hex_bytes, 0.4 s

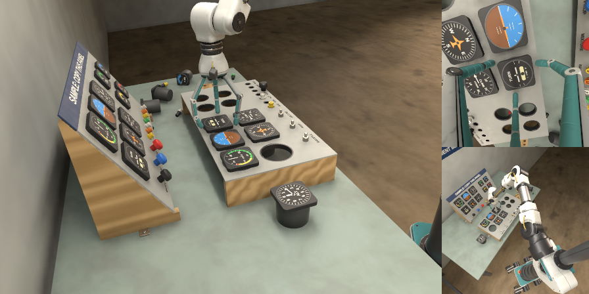R -47 482 938, 0 100 -1, -88 0 48, 104, tips 0 -59 200, 51 29 200, -50 29 200. Base. Camera 1392, -4 53 85, 100 8 0

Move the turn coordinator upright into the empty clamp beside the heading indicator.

80280782B80080080066F800800800800800800800800800800800800
